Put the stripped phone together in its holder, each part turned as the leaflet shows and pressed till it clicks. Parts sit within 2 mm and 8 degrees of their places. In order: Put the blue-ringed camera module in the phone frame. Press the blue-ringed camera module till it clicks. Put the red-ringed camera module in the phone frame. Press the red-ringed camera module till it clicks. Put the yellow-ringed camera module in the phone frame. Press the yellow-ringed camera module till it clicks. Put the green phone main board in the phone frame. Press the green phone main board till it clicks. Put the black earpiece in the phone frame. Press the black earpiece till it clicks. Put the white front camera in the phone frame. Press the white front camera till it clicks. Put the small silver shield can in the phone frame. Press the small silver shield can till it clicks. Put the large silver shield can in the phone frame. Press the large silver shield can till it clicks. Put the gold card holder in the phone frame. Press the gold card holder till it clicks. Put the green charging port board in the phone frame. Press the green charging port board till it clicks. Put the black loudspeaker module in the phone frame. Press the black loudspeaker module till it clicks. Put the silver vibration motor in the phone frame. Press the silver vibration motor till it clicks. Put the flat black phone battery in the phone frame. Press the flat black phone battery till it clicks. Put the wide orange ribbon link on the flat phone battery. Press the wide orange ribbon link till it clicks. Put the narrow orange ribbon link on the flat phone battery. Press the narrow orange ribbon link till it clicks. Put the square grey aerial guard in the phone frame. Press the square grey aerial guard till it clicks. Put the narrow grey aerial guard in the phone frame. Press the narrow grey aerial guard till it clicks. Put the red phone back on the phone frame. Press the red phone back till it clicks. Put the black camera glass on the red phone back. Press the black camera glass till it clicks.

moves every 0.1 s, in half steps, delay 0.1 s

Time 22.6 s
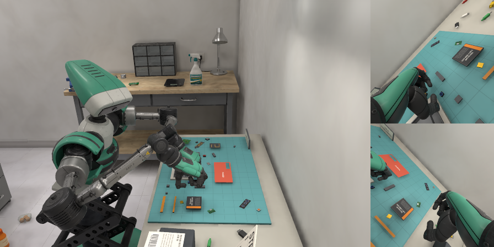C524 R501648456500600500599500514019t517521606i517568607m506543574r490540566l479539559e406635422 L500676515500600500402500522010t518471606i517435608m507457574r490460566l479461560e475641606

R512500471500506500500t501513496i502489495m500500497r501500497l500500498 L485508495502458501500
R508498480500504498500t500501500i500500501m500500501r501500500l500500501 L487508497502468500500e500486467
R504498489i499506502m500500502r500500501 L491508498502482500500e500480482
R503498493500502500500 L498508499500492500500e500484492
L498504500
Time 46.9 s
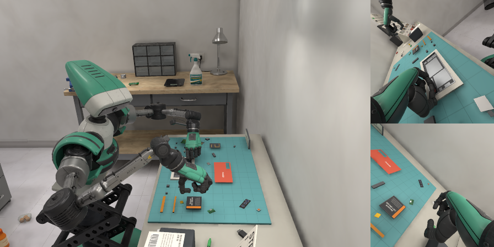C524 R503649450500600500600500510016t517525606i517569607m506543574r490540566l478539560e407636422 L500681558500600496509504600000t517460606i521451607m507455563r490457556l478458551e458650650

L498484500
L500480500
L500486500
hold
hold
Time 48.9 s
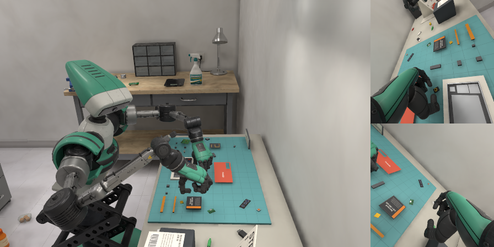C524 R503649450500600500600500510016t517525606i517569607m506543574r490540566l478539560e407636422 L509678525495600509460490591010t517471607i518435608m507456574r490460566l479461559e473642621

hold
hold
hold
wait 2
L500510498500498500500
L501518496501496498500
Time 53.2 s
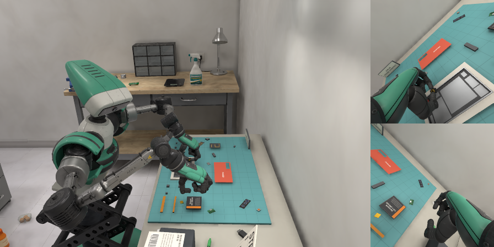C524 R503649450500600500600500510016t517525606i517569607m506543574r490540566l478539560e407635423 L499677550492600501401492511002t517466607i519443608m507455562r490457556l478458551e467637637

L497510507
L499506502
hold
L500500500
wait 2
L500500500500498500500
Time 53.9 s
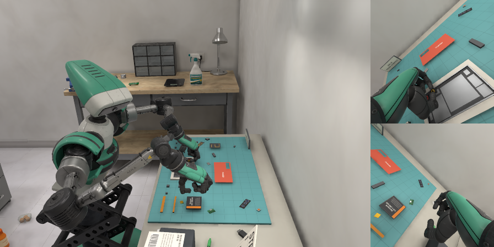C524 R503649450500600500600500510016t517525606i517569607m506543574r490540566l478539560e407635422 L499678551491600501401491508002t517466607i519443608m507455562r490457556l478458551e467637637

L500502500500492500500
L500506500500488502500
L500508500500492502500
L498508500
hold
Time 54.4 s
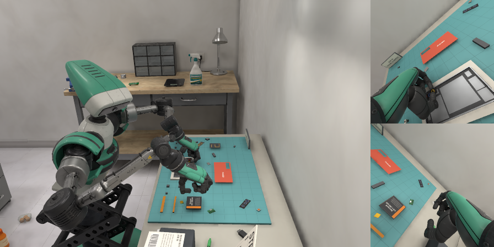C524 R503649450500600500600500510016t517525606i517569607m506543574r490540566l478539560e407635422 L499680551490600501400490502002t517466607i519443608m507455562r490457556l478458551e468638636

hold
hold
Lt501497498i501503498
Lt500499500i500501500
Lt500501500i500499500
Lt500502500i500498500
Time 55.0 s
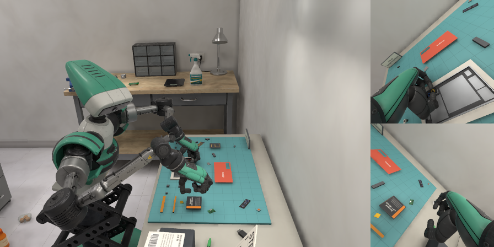C524 R503649450500600500600500510016t517525606i517569607m506543574r490540566l478539560e407635423 L499680551490600501400490502002t517466607i519443608m507455562r490457556l478458551e468638636

Lt500503500i500497500
Lt500501500i499496500m500501505r500501502l501502502
Lt500499500m500502507r500502506l501502505
Lm500502507r500502504l500501504
L500498500m499500506r501503504l500501503
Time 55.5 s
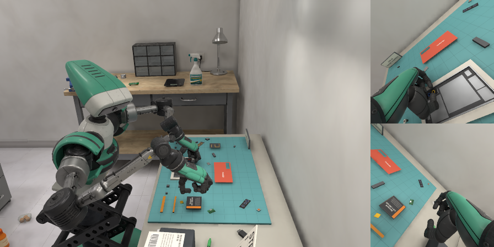C524 R503649450500600500600500510016t517525606i517569607m506543574r490540566l478539560e407635423 L499680551490600501400490502004t517467607i518439608m507457569r490459560l479460555e468638636

L500496500m499499505r501502504l500500502
Lm500500502
Lm500499502r500500502l501500502
L500498500r499500502
Lr499499501l500500502
Lr500499501
L498500500499500496500t500495500i501505500r500499501
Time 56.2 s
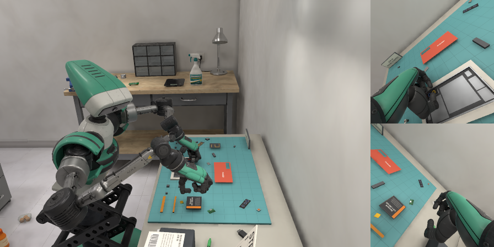C524 R503649450500600500600500510016t517525606i517569607m506543574r490540566l478539560e407635422 L499680551490600501401490502005t517467607i518438608m506456574r490460565l479461559e468638636

L496500501498500492500
L497500503500500490500i500505500
L499502502499500488500i500505500
L496502501499500488500i500505500
L496502501499500488500t500499500i501505499
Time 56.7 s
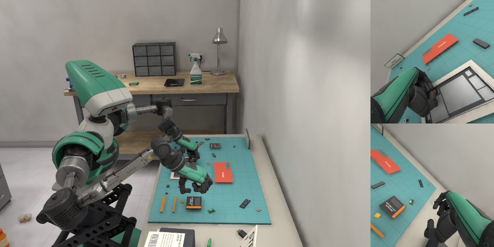C524 R503649450500600500600500510016t517525606i517569607m506543574r490540566l478539560e407636423 L499680551499600500400499502000t517462607i519445609m506456574r490460566l478461559e467639637

L497502503499500488500t500497500
L497502503500500490500t500496500
L497502503500500492500t500495500
L499506502t500498498i500503498m500500499r500500499
L500506500m500500497r500500497l501500498
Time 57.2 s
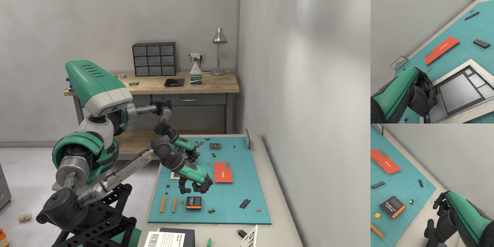C524 R503649450500600500600500510016t517525606i517569607m506543574r490540566l478539560e407635423 L499680552508600500400508503000t517459607i519448608m506456574r490460566l478461559e467639639

L500506498t501497497i501506497
L499502496t501494497i501507497m500500497r500500497l501500497
L500498498m500500497r500500497
L500492498m500500497r500500497l500500498e501490498
L500486500m500500497r500500497l500500498
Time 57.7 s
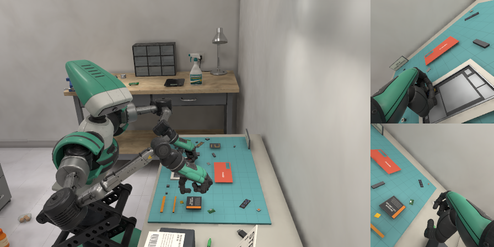C524 R503649450500600500600500510016t517525606i517569607m506543574r490540566l478539560e407636422 L499681552508600500400508502000t517460606i519450607m506456570r490460562l479461556e467639638

L500486500m500500497r500500497l500499498
Lm500500497r500499497l501499498
Lm500500497l500499498
Lm500500497r500499498l500499498
Lm500499498
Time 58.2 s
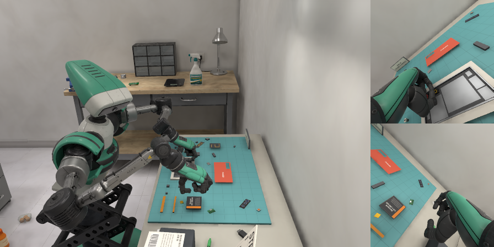C524 R503649450500600500600500510016t517525606i517569607m506543574r490540566l478539560e407636422 L499679551508600500400508502000t517460606i519450607m506456564r490459557l478459552e467638638

Lt501496498i501504498m500499498r500499498l500499498
Lt500498499i500501499m500499500r499498500l500499500
Lt500499499m500501502r499499502l500501502
Lm500501503r500500503
L498500500m500501503l501501502
L498504500m500500503r500501502
L500508500m500500502l501500501
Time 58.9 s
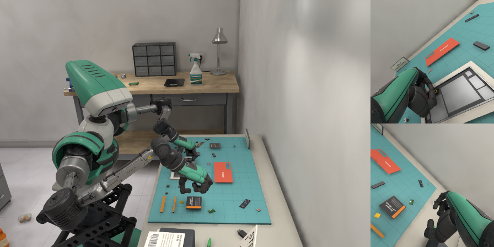C524 R503649450500600500600500510016t517525606i517569607m506543574r490540566l478539560e407636422 L499679551508600500400508503000t517461606i519449607m507456566r490458559l479459553e467638638

L500508500
L500508500
L498510500l500500501
L498510500i501501499
L498512500t501497499i501502499m500500501
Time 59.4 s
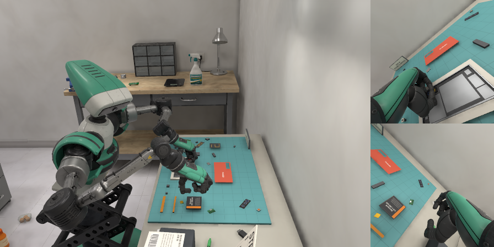C524 R503649450500600500600500510016t517525606i517569607m506543574r490540566l478539560e407635422 L499681551508600500400508502000t517460606i519449607m507456567r490459560l479460555e467639638

L499516502t501495498i501505498m500500499l500500499
L499520502t501494498m500500498r500499498l500500498
L498522500i500506498m500500497r500499497
R502500500 L498526500m500500497l500499498
L497530503m500499498r500499498
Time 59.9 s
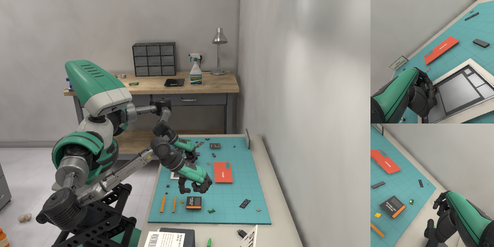C524 R503649450500600500600500510016t517525606i517569607m506543574r490540566l478539560e407635423 L499682551509600499400509502000t517460604i519449606m507456565r490458558l478459553e467640638

L502500500500500502500m500499498r500499498l500499498
L502500500
R502500501
hold
hold
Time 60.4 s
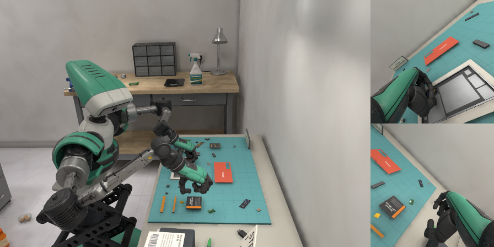C524 R503649450500600500600500510016t517525606i517569607m506543574r490540566l478539560e407636422 L499681551509600499400509502000t517460605i519450607m507455563r490457556l478458551e467640638

hold
L497492503502500501500
L497480503
L500482500
hold
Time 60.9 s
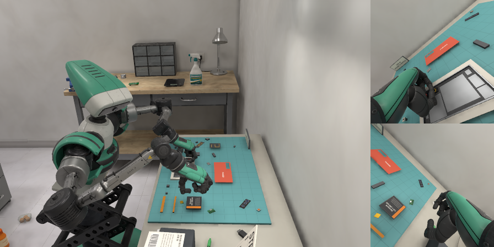C524 R503649450500600500600500510016t517525606i517569607m506543574r490540566l478539560e407636422 L499679552508600500400508502000t517460606i519450607m507455563r490457556l478458551e467638638

hold
hold
L499488513500502500500t501496498i500503498m500500501r500500501l500500501
L497476530499504502500t500506502i499491501m500500502r500502503
L496476554497510503500t499518502i497478501m500500506r500502506l501502504
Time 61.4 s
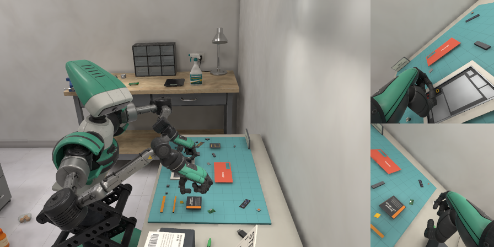C524 R503649450500600500600500510016t517525606i517569607m506543574r490540566l478539560e407636422 L498676554508600499400508504000t517460606i519448607m507455564r490458557l478458552e465638641

L495484575497514503500t498521500i497475500m500501506l501503507e440494586
L496492589497516505500t498516500m500500506l501502506e422494595
L497496593497518505500t500509500m499500505r500500502e407498594
L496500596495518505500t501504500m500501504r500500502l501500502e395500587
L496500596496516507500m500501503r500500502
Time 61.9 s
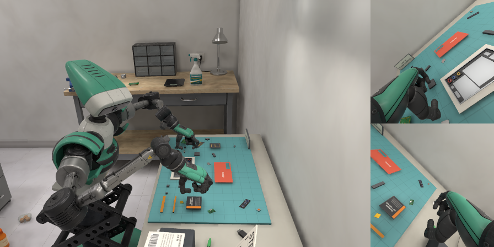C524 R503649450500600500600500510016t517525606i517569607m506543574r490540566l478539560e407636423 L497674578503600495402504519029t516483607i516423607m506456573r490459563l479461559e443637665

L496500596497516507500r500500502l500500501
L496500596497518505500r500500502
L496502589497516505500
L498504577497514505500
L497508558499510504500
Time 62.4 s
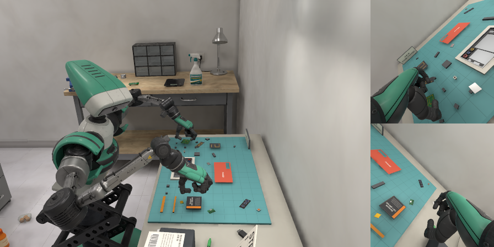C524 R503649450500600500600500510016t517525606i517569607m506543574r490540566l478539560e407636422 L496675602498600492406500533029t516484607i516423607m506457574r490459566l478461560e417636676

L500512543500508502500
L500512525500504502500
L500510510
hold
L500502498
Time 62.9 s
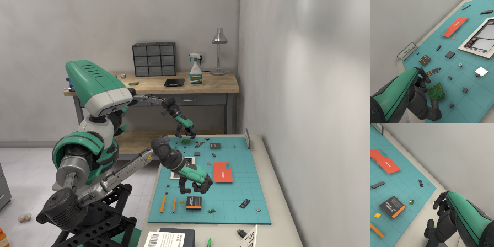C524 R503649450500600500600500510016t517525606i517569607m506543574r490540566l478539560e407636422 L496677608496600492407499536029t516484607i516423607m506457574r490459566l478461560e412635677

hold
hold
hold
L500510500500502500500
L500520500
L498520500
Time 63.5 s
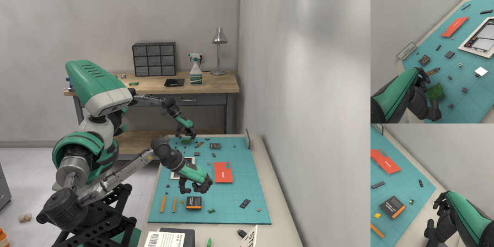C524 R503649450500600500600500510016t517525606i517569607m506543574r490540566l478539560e407636422 L496679608496600492407499537029t516484607i516423607m506457574r490459566l478461560e412635677

L498514500
L500508500
L500504500
L500502500
hold
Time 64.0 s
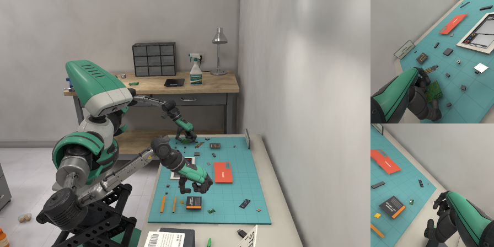C524 R503649450500600500600500510016t517525606i517569607m506543574r490540566l478539560e407636422 L496682608496600492407499537029t516484607i516423607m506457574r490459566l478461560e412636677

hold
Lt500498499i500503500
Lt500495499i500505500
hold
Lt500496500i500505500
Lt500500501i500501500
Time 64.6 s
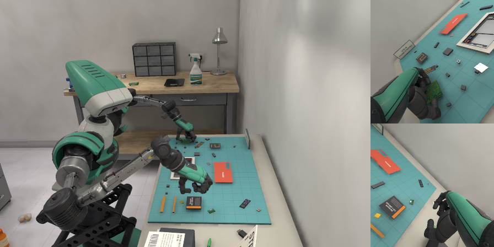C524 R503649450500600500600500510016t517525606i517569607m506543574r490540566l478539560e407636422 L496682608496600492407499537024t516481606i516426607m506457574r490459566l478461560e412636677

Lt500497500i500503499m500500497r500500498l501499498
Lt500497499r500500497
Lt500496499i500504499m500500497r500500497l501500497
Li501504499m500500497r500500497l500500498
Lt500496499m500500497r500500497l500500498
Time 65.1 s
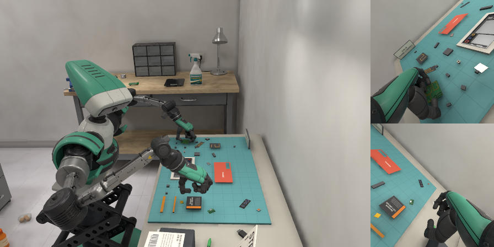C524 R503649450500600500600500510016t517525606i517569607m506543574r490540566l478539560e407636422 L495682608496600492407499537023t516480607i517428607m506457571r490459563l479461557e412636677

Lm500500497r500500497l500500498
L500500500
L500494500m500500497r500499498l500499498
L500486498500498500500
L499476488500488498500
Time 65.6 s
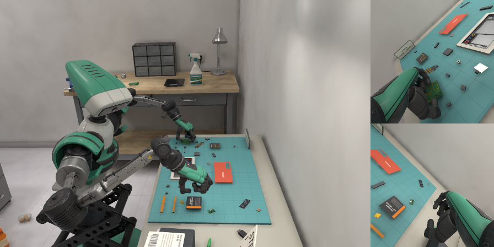C524 R503649450500600500600500510016t517525606i517569607m506543574r490540566l478539560e407636422 L496681608496600492407499537022t516479606i517428607m506456566r490459559l479460554e412635677

L496470476500476498500t500496499i500504499m500499498r499499498l500499498
L494474458500460500500
L493482446500448502500
L493490438500440502500e598504471
L495494433500436500500e617502454
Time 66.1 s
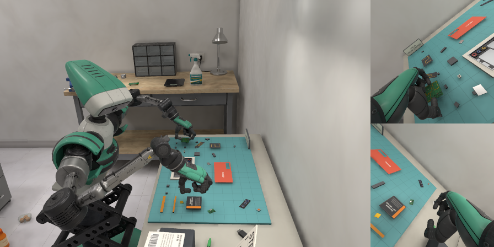C524 R503649450500600500600500510016t517525606i517569607m506543574r490540566l478539560e407635423 L494675598498600491400499504022t516479607i517428607m506455564r490458557l478459552e427636674

L492496432501434498500e630502432
L493500434502434500500e631504411
L494500432500434502500e622492399
L492500430500434502500e607468388
L492500432502434501500e587444383
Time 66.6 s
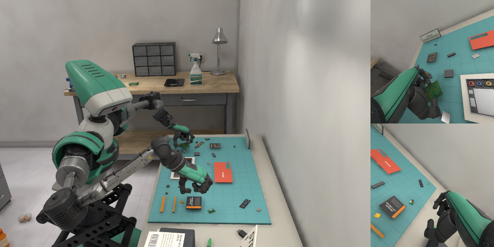C524 R503649450500600500600500510016t517525606i517569607m506543574r490540566l478539560e407636423 L493675580504600491416499445022t516479607i517428607m506455564r490458557l478459552e459634650

L493498434502436500500e563418382
L493500434502434500500e544414381
L493502436500434500500e530434382
L494504440500440500500e519458397
L493508446500448500500e510472413
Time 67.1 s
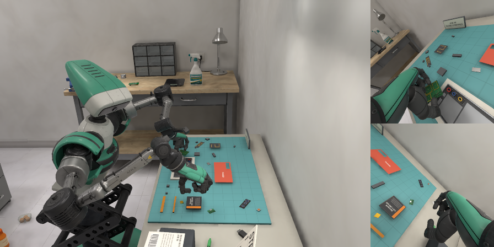C524 R503649450500600500600500510016t517525606i517569607m506543574r490540566l478539560e406635423 L491675562508600497464501407022t516479607i517428607m506455564r490458557l478459552e470616619

L495510462498462500500e504482439
Re502502500 L491514471499478502500e485444446
L496514482499484502500e458396436
L503506493500490498500e460416454
L502504500500496498500
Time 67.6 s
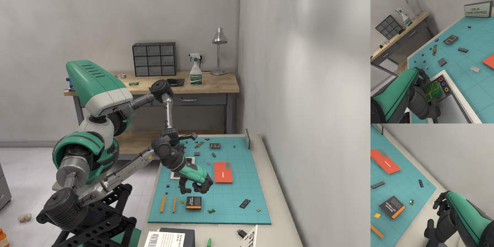C524 R503649450500600500600500510016t517525606i517569607m506543574r490540566l478539560e407635423 L491678554509600500491501400022t516479607i517428607m506455564r490458557l478459552e465600603

L500508502
hold
L500500500498500500500
hold
hold
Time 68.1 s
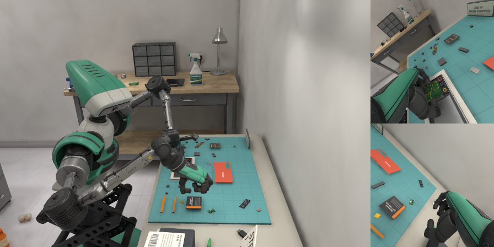C524 R503649450500600500600500510016t517525606i517569607m506543574r490540566l478539560e407635423 L491679554509600499492500400022t516479607i517428607m506455564r490458557l478459552e465600603

hold
hold
L498502500
L496504499
L494508499
L496508499500500502500e499498494
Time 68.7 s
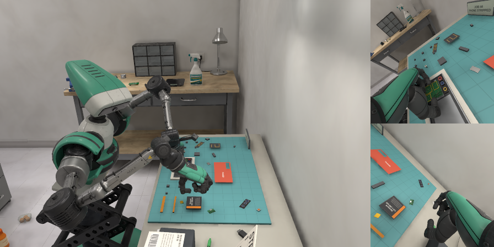C524 R503649450500600500600500510016t517525606i517569607m506543574r490540566l478539560e407635422 L490680553509600499492500400022t516479607i517428607m506455564r490458557l478459552e465600603

L498506500e496494493
L500502500
L498502500
hold
hold
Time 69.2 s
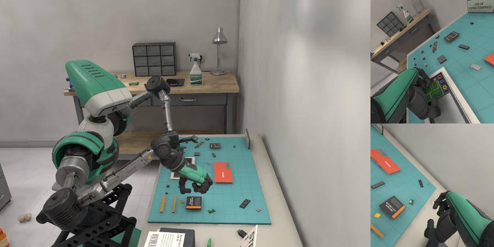C524 R503649450500600500600500510016t517525606i517569607m506543574r490540566l478539560e407635422 L490682553508600499492500400022t516479607i517428607m506455564r490458557l478459552e465600602

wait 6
Lt500498499i500503499
Lt500499500i500501500
Lt500501500i500499500
Lt500502500i500498500
Lt500503500i500497500
Lt499503500i499496500
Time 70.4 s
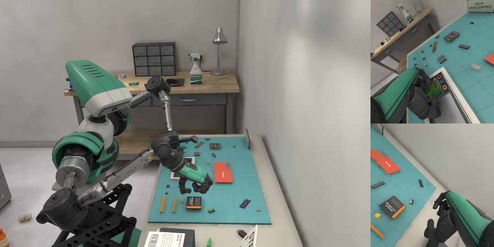C524 R503649450500600500600500510016t517525606i517569607m506543574r490540566l478539560e407635422 L490682553508600499492500400024t516480607i517428607m506455564r490458557l478459552e465600602

Lt499503500i499495500
Li499495500
Li499494501
hold
L499498502i499494501
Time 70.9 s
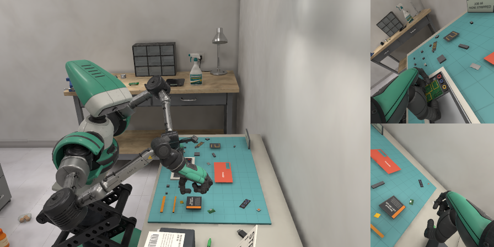C524 R503649450500600500600500510016t517525606i517569607m506543574r490540566l478539560e406635422 L490682553508600499492500400028t515484607i517426606m506455564r490458557l478459552e465600601

L499496502i499494502
L499494502
Li498494502
hold
Li499493501
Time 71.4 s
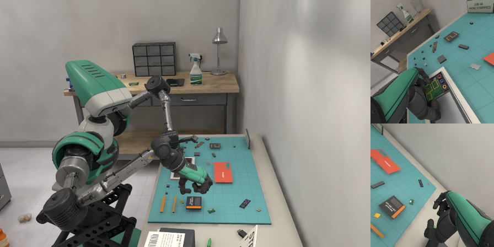C524 R503649450500600500600500510016t517525606i517569607m506543574r490540566l478539560e407635422 L490681553508600499492500400028t515484607i516425607m506455564r490458557l478459552e465599601

hold
Lt501496500i500501501m500501510r501502509l501502508
L499498504500498502500t502491500i501509501
L499498504t502488499i501512500r500501507
L500500502500500502500t501490500i501508500
L500500500501500504500i500496499
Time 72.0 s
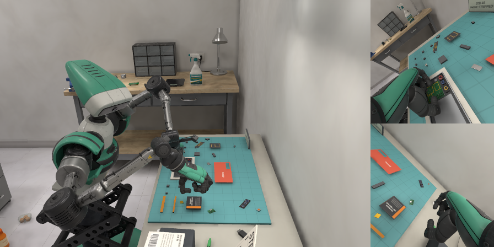C524 R503649451500600500600500510016t517525606i517569607m506543574r490540566l478539560e407635423 L489681554507600499493500400012t517472606i517435608m506457574r490460566l479461560e465600602

L500498500501500504500t500497500
L498498500501500504500t499507499i500504499
L498500500501500504500i500503500
L498500500501500504500t500498500i500505500
L500498500501500504500t501497500i501503500
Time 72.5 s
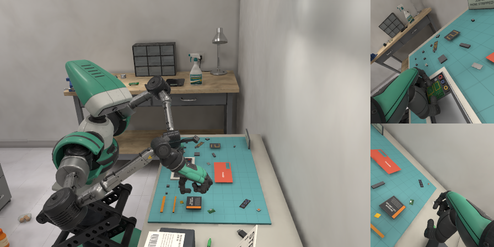C524 R503649450500600500600500510016t517525606i517569607m506543574r490540566l478539560e407635423 L489681554503600501493501400015t517475606i517434607m506456574r490460566l479461560e465600602

L500498500501500504500t501497500
L498500500501500504500t500497500i500502500
Lt500499500i500502500r500500499l500500499
L500504500t500501500i499500500r500500499l500501500
L500506500t500501500i500501500r500500501
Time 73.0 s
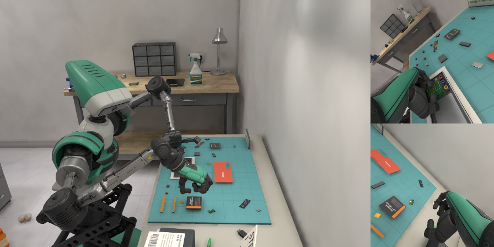C524 R503649450500600500600500510016t517525606i517569607m506543574r490540566l478539560e407635422 L489681554500600501492501400009t517471606i518437607m506456574r490460565l479461559e466601601

L500504498t500498499i500503499m500500499r500500499l500500499
L501500498t501496499i501504499m500500497r500500497l501500497
L501496498
L500490500t500500501i500497501m500500499r500500499l501500500
L500486500m500500502r500500502l500500502
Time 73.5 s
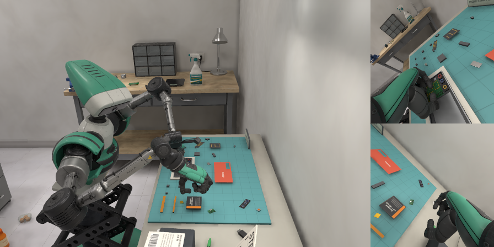C524 R503649450500600500600500510016t517525606i517569607m506543574r490540566l478539560e407635422 L489681553500600501493501400005t518468605i519440607m507456571r490460563l479461557e466601601

L500488500i499497501m500500503
Lr500500502
L498498500l500500501
hold
L500498500
hold
L500500500
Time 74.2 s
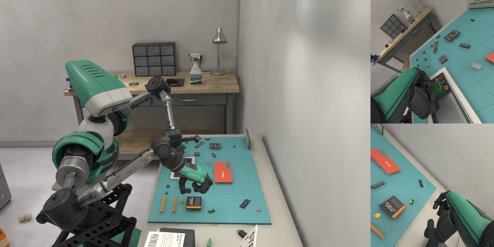C524 R503649450500600500600500510016t517525606i517569607m506543574r490540566l478539560e407635422 L489679553500600501493501400007t518469606i518437608m507457574r490460566l479461560e465601601

L498504500
L500506498
L500506498
L500508498502500501500
L500508498
